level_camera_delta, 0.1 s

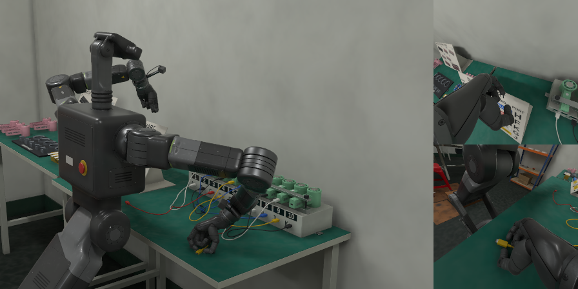R -43 780 1651, -22 91 -35, -85 0 53, 11, tips 18 28 106, 18 65 107, 6 44 74, -10 40 66, -21 39 60. L -250 454 2318, 27 96 -11, -4 -10 -99, 13, tips 17 -27 107, 17 -67 108, 7 -43 74, -10 -40 66, -22 -40 59. Base. Camera 776, 0 25 97, 100 -1 0

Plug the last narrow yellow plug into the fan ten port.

R500501500500500500496t500505501i501495501m500500500r500500500l500500500 L500500500500500500501t500500500i500500500m500500500r500500500l500500500 B500500500
